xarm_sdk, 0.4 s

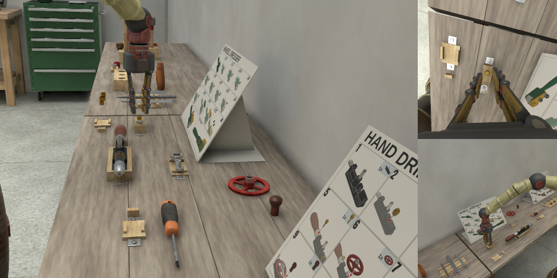R 668 415 849, 0 0 -100, 100 -9 0, 26. Base. Camera 132 -909 1255, 49 80 -34, 86 -51 4
arm.set_servo_cartesian([667.6, 415.0, 848.5, -179.8, -0.2, 84.6])
arm.set_gripper_position(164)
base.move(0.0, 0.0, 0.0)

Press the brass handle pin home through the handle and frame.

arm.set_servo_cartesian([667.4, 415.6, 826.7, -180.1, 0.4, 84.6])
base.move(-0.2, -0.1, 0.0)
